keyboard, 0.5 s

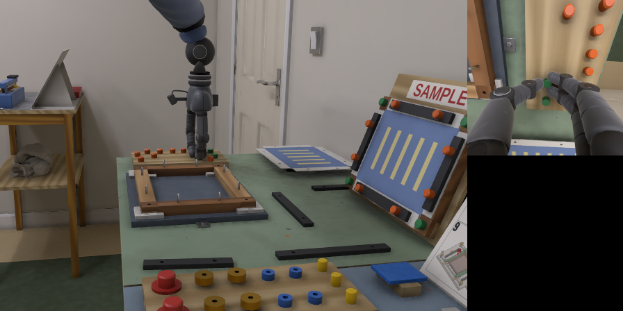R -86 297 1305, 0 100 0, -25 0 97, 5, tips 0 -14 177, 15 13 178, -15 14 178. Base. Camera 339, 1 23 97, 100 -3 0

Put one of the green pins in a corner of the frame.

> a11 r34 s14 q6 x5
